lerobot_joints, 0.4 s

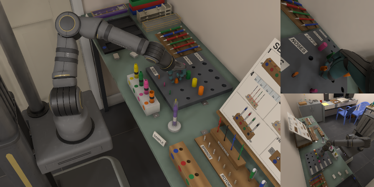R joints 107 -49 89 119 84 48 -58, 504 17 14, 0 0 -100, 100 2 0, 12, tips 13 22 105, 13 57 105, 6 37 63. Torso joints 400. Base. Camera 57 -767 872, 24 65 -72, 92 -38 -4
{"j1.pos": 107.0, "j2.pos": -48.7, "j3.pos": 88.6, "j4.pos": 118.7, "j5.pos": 84.3, "j6.pos": 47.8, "j7.pos": -57.8, "grip.pos": 15, "thumb_x.pos": 13.0, "thumb_y.pos": 21.9, "thumb_z.pos": 104.6, "index_x.pos": 12.8, "index_y.pos": 56.9, "index_z.pos": 105.3, "middle_x.pos": 5.6, "middle_y.pos": 36.9, "middle_z.pos": 62.5, "t1.pos": 400.0, "forward.pos": 0.0, "left.pos": 0.0, "turn_left.pos": 0.0}

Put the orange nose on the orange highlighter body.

{"j1.pos": 107.0, "j2.pos": -48.7, "j3.pos": 88.6, "j4.pos": 118.8, "j5.pos": 84.4, "j6.pos": 47.7, "j7.pos": -57.9, "grip.pos": 5, "thumb_x.pos": 12.5, "thumb_y.pos": 27.9, "thumb_z.pos": 104.6, "index_x.pos": 12.8, "index_y.pos": 50.7, "index_z.pos": 105.4, "middle_x.pos": 5.6, "middle_y.pos": 36.6, "middle_z.pos": 62.2, "t1.pos": 400.0, "forward.pos": 0.1, "left.pos": 0.1, "turn_left.pos": 0.0}
